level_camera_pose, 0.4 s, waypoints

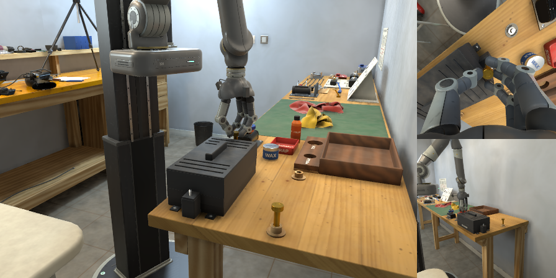R 86 308 1060, 0 100 1, 86 -1 51, 19, tips 0 -19 174, 30 6 174, 0 23 178, -30 6 173. Base. Camera 440, 0 30 95, 100 0 0
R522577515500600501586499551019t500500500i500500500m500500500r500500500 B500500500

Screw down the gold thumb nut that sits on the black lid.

R522577516500600500594500466004t500511496i500504501m500484495r500504502
